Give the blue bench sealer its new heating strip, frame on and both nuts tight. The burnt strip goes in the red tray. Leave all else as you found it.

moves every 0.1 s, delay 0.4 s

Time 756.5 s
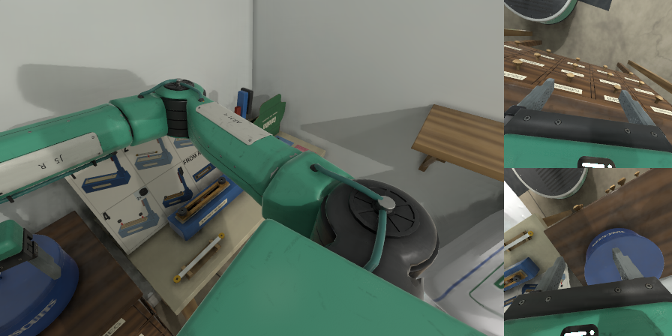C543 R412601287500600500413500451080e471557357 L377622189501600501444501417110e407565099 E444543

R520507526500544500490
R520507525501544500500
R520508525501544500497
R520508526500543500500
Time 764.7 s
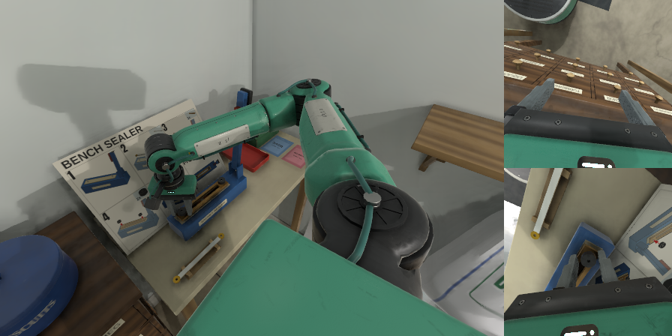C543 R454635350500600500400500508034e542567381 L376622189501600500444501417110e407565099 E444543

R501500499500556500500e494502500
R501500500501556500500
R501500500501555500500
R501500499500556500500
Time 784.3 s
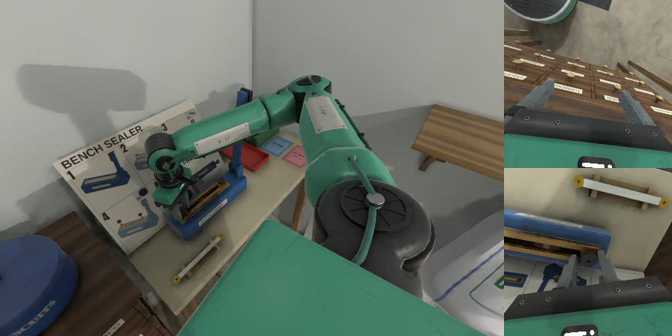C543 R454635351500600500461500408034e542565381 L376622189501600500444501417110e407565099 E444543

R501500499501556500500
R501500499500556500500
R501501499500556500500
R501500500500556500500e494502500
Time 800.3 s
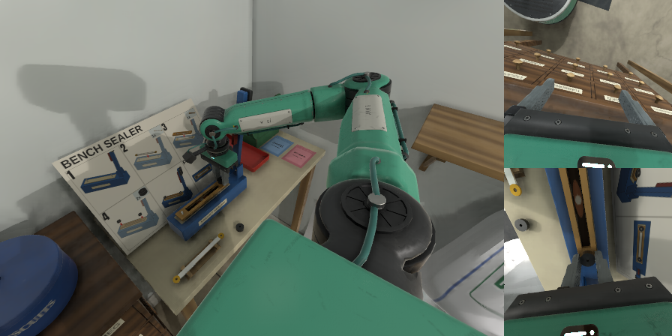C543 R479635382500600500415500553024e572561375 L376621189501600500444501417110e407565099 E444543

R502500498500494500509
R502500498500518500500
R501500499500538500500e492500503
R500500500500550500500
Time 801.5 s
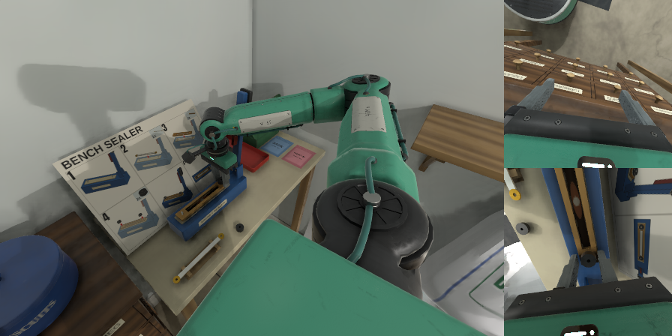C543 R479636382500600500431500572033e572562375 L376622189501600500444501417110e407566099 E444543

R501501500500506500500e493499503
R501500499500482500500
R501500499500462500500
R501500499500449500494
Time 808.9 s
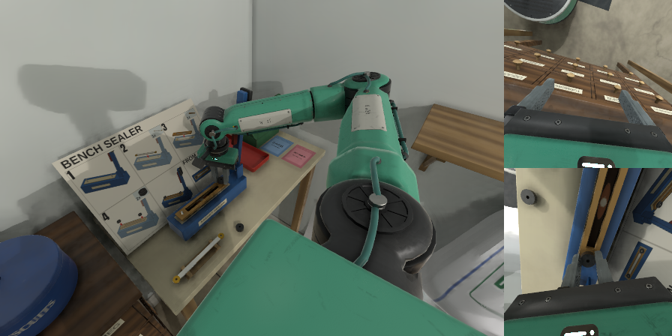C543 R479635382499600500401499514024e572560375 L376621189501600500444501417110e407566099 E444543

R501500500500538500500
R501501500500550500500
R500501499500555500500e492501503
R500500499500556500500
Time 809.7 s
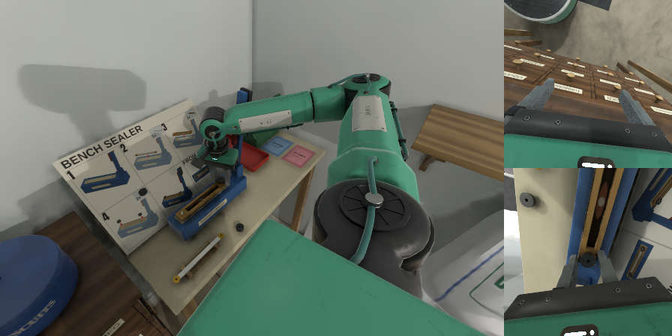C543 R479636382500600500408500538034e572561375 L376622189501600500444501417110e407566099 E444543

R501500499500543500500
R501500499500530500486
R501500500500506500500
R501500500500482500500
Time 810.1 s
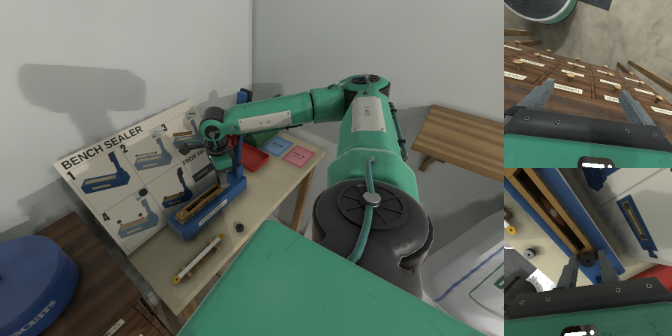C543 R479636382500600500467500594034e572562375 L376622189501600500444501417110e407566099 E444543

R501500499500462500500
R501500499500449500500
R501500499500445500494e491497504
R501500499499444500500
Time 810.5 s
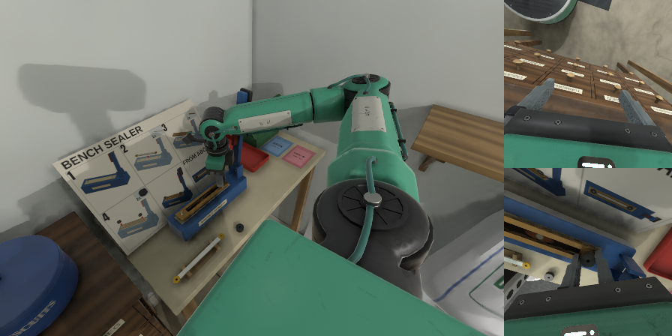C543 R479636382500600500509500600024e572562375 L376622189501600500444501417110e407566099 E444543

R501500499499444500500
R501500499499444500500
R501500499499444500500
R501501499500446500500
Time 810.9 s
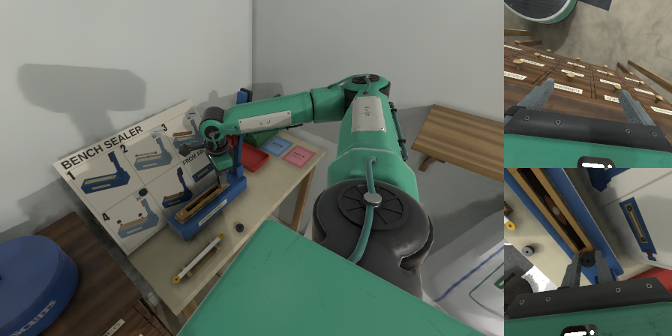C543 R479636382500600500444500583024e572561376 L376622189501600500444501417110e407566099 E444543

R501501499500456500500
R501501499500468500500
R501501499500483500500
hold
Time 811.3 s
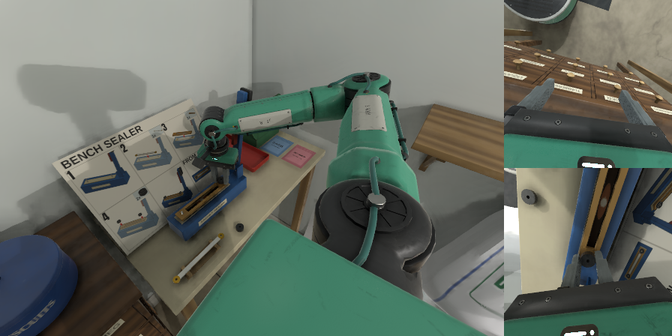C543 R479635382500600500401500514024e572561375 L376621189501600500444501417110e407566099 E444543

hold
R501501499500512500510
R500501499500525500509
R500500500500539500500e491498504
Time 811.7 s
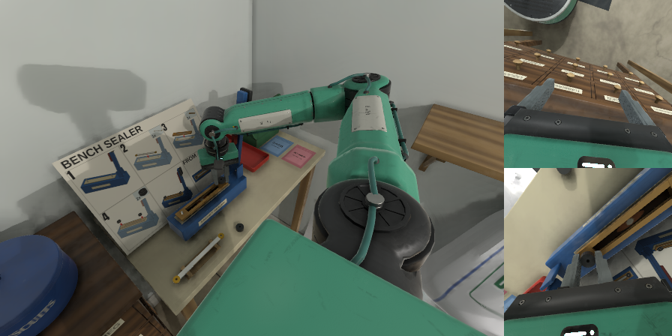C543 R479635382500600500406500465024e572561375 L376622189501600500444501417110e407566099 E444543

R501500500500550500500
R501499500500555500500
R501500499500556500500
R501500499501556500500
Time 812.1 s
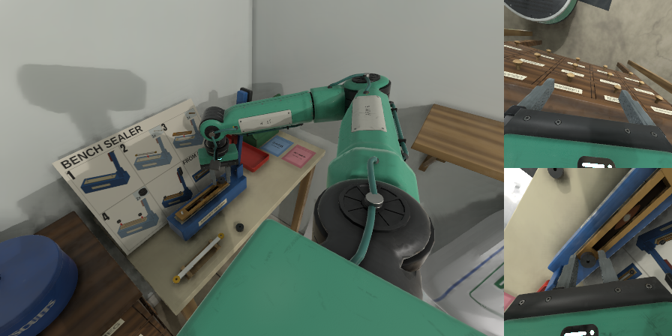C543 R479636382500600500402500482033e572561376 L376622189501600500444501417110e407566099 E444543

R501500499501556500500
R501501500500556500500
R501501500500554500500e492500503
R501500499501544500500
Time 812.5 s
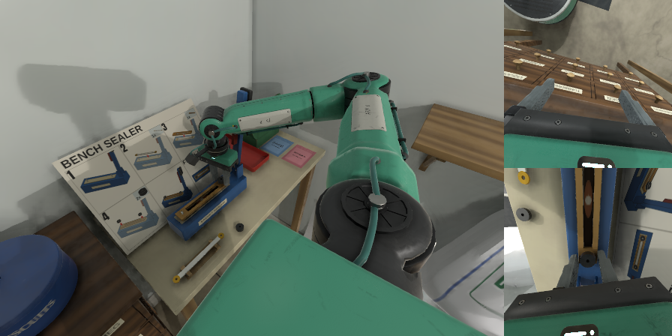C543 R479635382500600500418500557033e572561376 L376621189501600500444501417110e407565099 E444543

R501499499501529500486
R501500499500506500500
R501500500500482500500
R501500499500462500500
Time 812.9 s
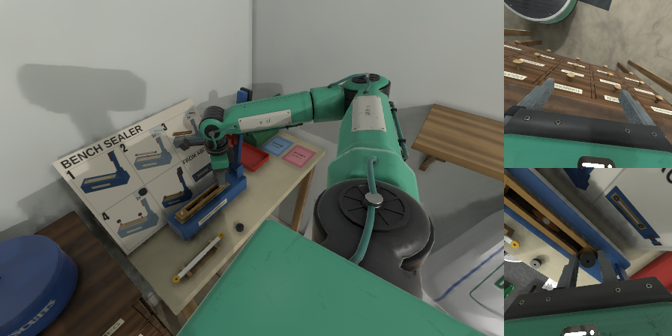C543 R479636382500600500486500599033e572561376 L376621189501600500444501417110e407566099 E444543

R501500499499450500500
R501500499499444500494
R501501499499444500500e491498504
R501501499499444500500
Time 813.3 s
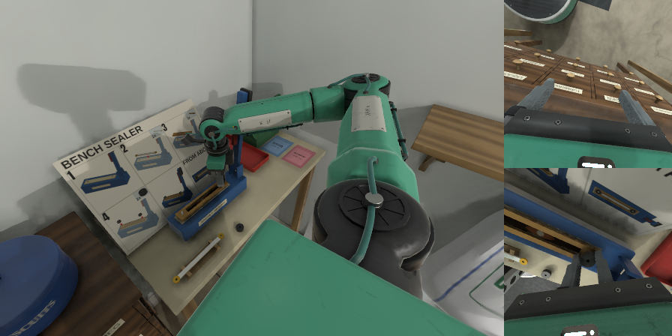C543 R479636382500600500498500600024e572561376 L376622189501600500444501417110e407566099 E444543

R501501499499444500500
R501501499499444500500
R501501499499446500500
R501501499500456500500
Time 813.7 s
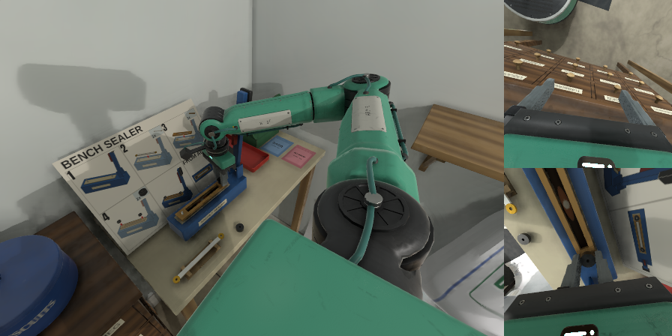C543 R479635382500600500428500570024e572561376 L376621189501600500444501417110e407566099 E444543

R501501499500470500510
R501501499500494500509
R500500500500518500500
R500500500500538500500e492500503
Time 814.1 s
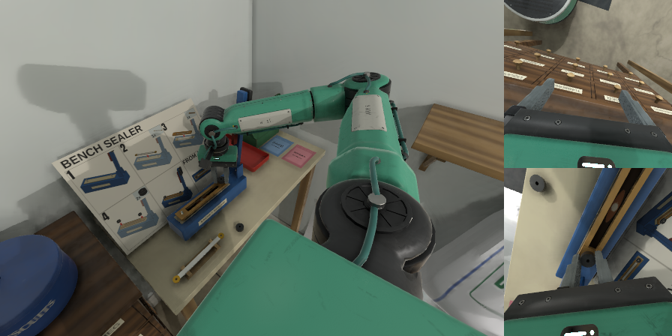C543 R479635382500600500400500494024e572561376 L376621189501600500444501417110e407565099 E444543

R501500499500550500500
R501500499500555500500
R501500499500556500500
R501500500501556500500e492501503
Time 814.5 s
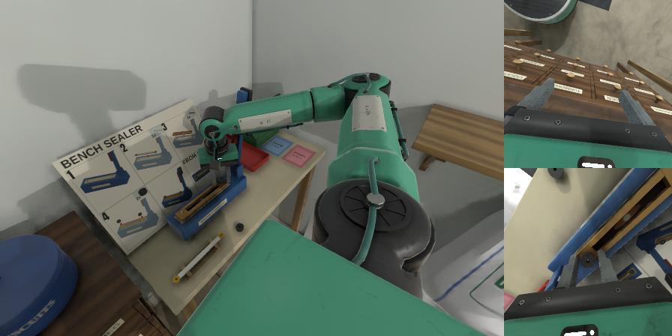C543 R479635382500600500402500482033e572561376 L376621189501600500444501417110e407565099 E444543

R501500500501556500500
R501500499501556500500
R501500499500554500500
R501500499500544500500
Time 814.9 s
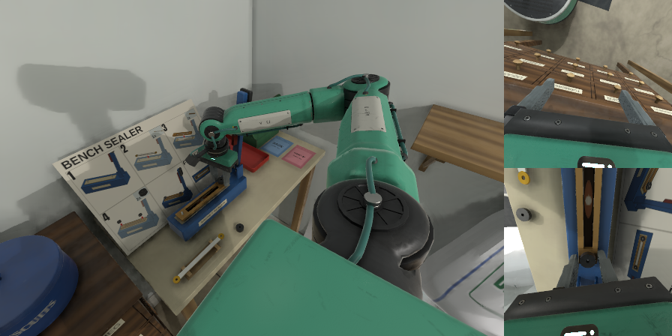C543 R479636382500600500417500556033e572562376 L376622189501600500444501417110e407566099 E444543

R501500499500530500486e493500503
R501500499500505500500
R501500500500481500500
R501500499500462500500
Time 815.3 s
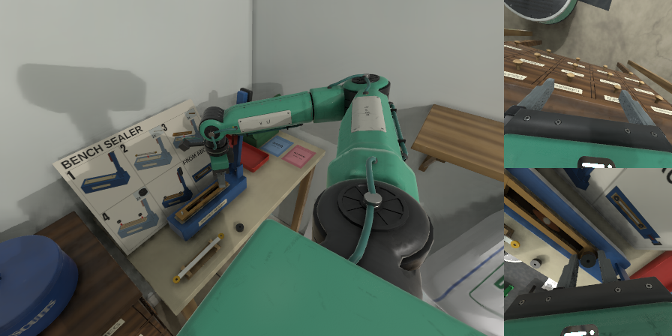C543 R479636382500600500486500599033e572562376 L376622189501600500444501417110e407566099 E444543

R501500499500450501500
R501500499500445501494e492499503
R501500499500444500500
R501500499500444500500
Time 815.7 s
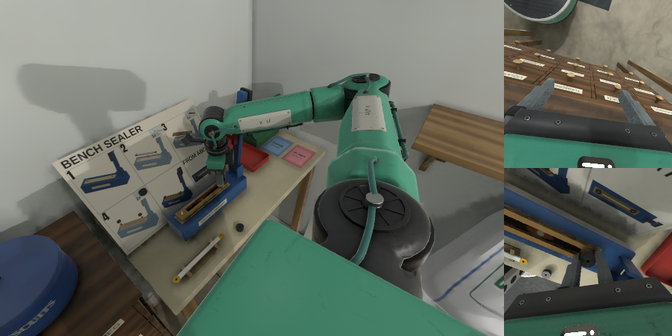C543 R479635382500600500504500600024e572561375 L376621189501600500444501417110e407566099 E444543

R501500499500444500500
R501500499499444500500
R501500499499446500500
R501500499500455500500
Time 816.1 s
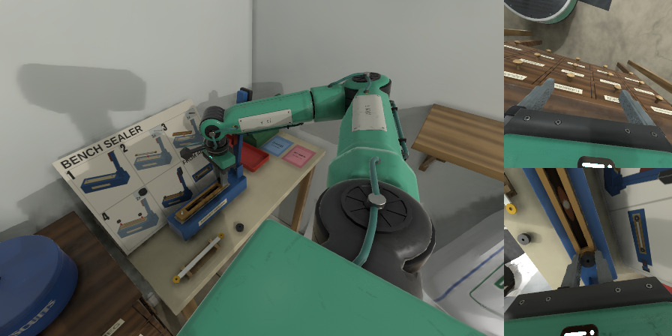C543 R479635382500600500428500570024e572561375 L376621189501600500444501417110e407566099 E444543

R501500499500470500510e491497504
R501500499500494500509
R500500500500518500500
R501501500500538500500
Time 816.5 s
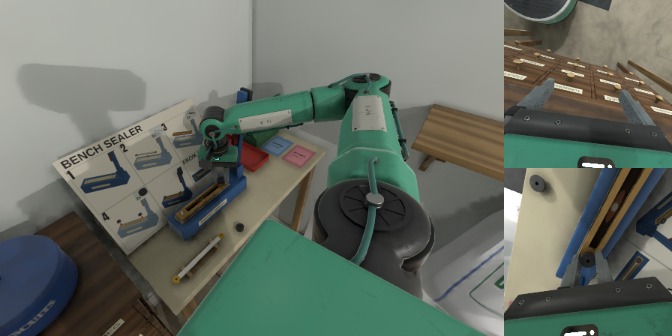C543 R479635382499600500400499494024e572561375 L376621189501600500444501417110e407565099 E444543

R501500500500551500500
R501500499500555500500
R501500499501556500500
R501500499501556500500
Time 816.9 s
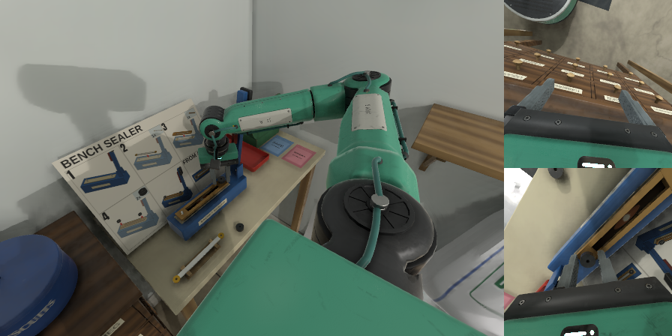C543 R479635382500600500402500481033e572560376 L376621189501600500444501417110e407565099 E444543

R501500499500556500500
R501501499500556500500e492500503
R501500500500555500500
R500500500500545500500
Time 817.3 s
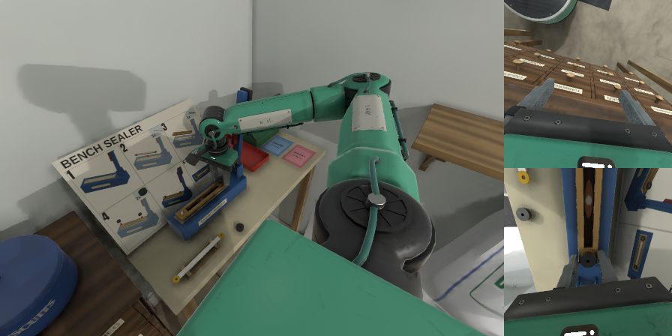C543 R479635382500600500417500556033e572561376 L376621189501600500444501417110e407565099 E444543

R501501499500530500486
R501500499501505500500
R501500499501481500500
R501500499500462500500
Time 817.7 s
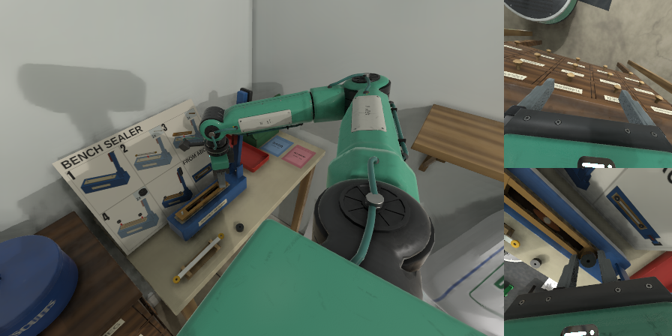C543 R479636382500600500486500599033e572561375 L376622189501600500444501417110e407566099 E444543

R501500499500450500500
R501500499500445500494e493499503
R501500499499444500500
R501500499499444500500
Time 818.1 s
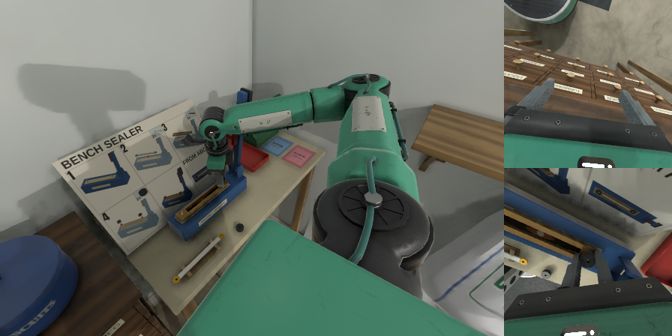C543 R479636382500600500498500600024e572562375 L376622189501600500444501417110e407566099 E444543

R501500499499444500500
R501500500499444500500
R501500500499446500500e491498504
R501500500500456500500
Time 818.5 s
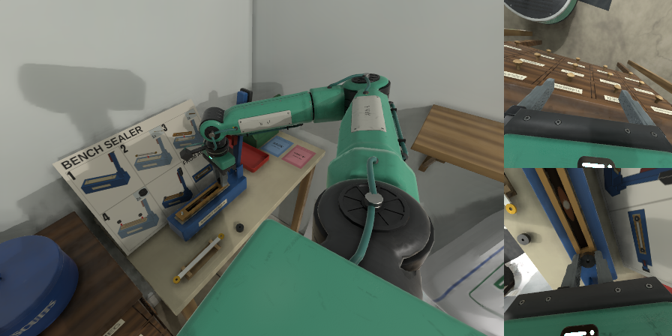C543 R479636382500600500428499569024e572562376 L376622189501600500444501417110e407566099 E444543

R501500500500468500500
R501500500500483500500
hold
hold
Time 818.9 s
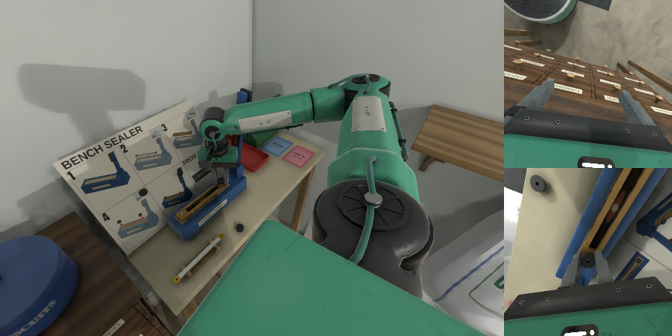C543 R479636382500600500400500494024e572561376 L376622189501600500444501417110e407566099 E444543

R500500500500512500510
R500500500500525500500
R500500500501539500500
R501500500501550500500
